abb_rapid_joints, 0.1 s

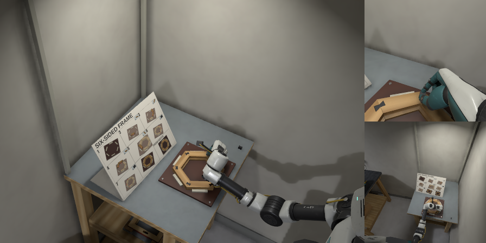R joints 43 7 63 -44 -81 98, 630 -426 51, 42 -22 -88, -11 -97 19, 0, tips 15 36 124, 17 54 126, 7 45 63, -11 43 57, -22 42 52. Torso joints 331. Base. Camera 318 718 1390, 27 -66 -70, -89 -44 7
MoveAbsJ [42.9,6.7,63.3,-44.3,-80.7,97.9], vmax, fine, tool0;
g_MoveTo 0.0;
Set_thumb [15.4,36.4,124.4];
Set_index [16.7,54.3,125.8];
Set_middle [6.8,45.0,63.4];
Set_ring [-10.5,43.0,56.7];
Set_little [-22.1,41.5,51.6];
Set_torso [331.2];
Set_base [0.0,0.0,0.0];

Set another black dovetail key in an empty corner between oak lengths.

MoveAbsJ [43.6,6.8,63.1,-43.4,-82.0,97.4], vmax, fine, tool0;
Set_thumb [16.4,46.5,121.4];
Set_index [18.7,43.3,121.8];
Set_middle [6.8,45.1,63.1];
Set_ring [-10.7,43.1,56.5];
Set_little [-21.7,41.5,51.6];
Set_base [0.1,0.0,0.0];
